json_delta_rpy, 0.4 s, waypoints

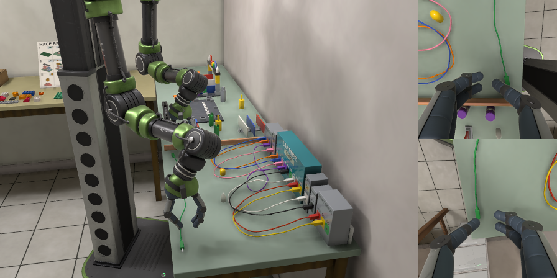R 372 -476 853, 11 -6 -99, 92 39 8, 25, tips 0 -22 145, 12 20 147, -12 20 146. L 240 4 866, 12 -12 -98, -97 -21 -10, 15, tips 0 17 145, 12 -16 146, -12 -16 147. Base. Camera 597 -1260 1508, -18 88 -44, 98 19 -2

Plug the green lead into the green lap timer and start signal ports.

{"right": {"position": {"x": -15.6, "y": -16.3, "z": -25.6}, "rotation": {"roll": 3.0, "pitch": 6.2, "yaw": -3.2}, "thumb": {"thumb_x": 0.0, "thumb_y": 0.7, "thumb_z": -0.1}, "index": {"index_x": 0.0, "index_y": 0.1, "index_z": 0.0}, "middle": {"middle_x": 0.0, "middle_y": -0.4, "middle_z": 0.0}}, "left": {"position": {"x": -45.5, "y": -4.6, "z": -37.9}, "rotation": {"roll": 7.1, "pitch": 7.0, "yaw": 10.7}, "thumb": {"thumb_x": 0.0, "thumb_y": 0.3, "thumb_z": 0.4}, "index": {"index_x": 0.0, "index_y": -0.1, "index_z": 0.1}, "middle": {"middle_x": 0.0, "middle_y": 0.3, "middle_z": 0.1}}, "base": {"forward": -0.1, "left": 0.0, "turn_left": 0.0}}
